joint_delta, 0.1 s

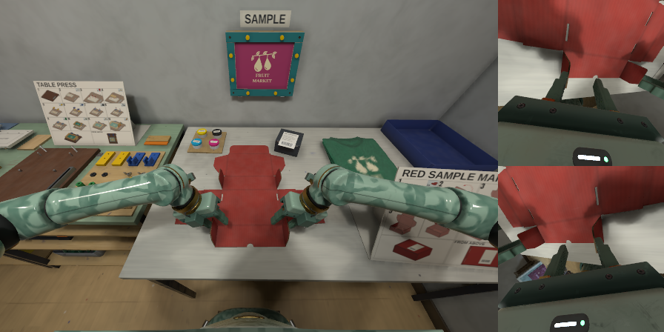R joints 65 49 -81 124 93 -77 94, 363 -104 895, 0 42 -91, -1 -91 -42, 53. L joints 63 47 -79 124 93 -81 96, 364 99 894, 1 -39 -92, 0 -92 39, 49. Torso joints 339. Base. Head 0 47. Camera 142 0 1376, 69 0 -73, 0 -100 0

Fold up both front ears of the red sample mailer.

R459482513479467565459508 L449483516474462580446501 T498 B500500500 E500500
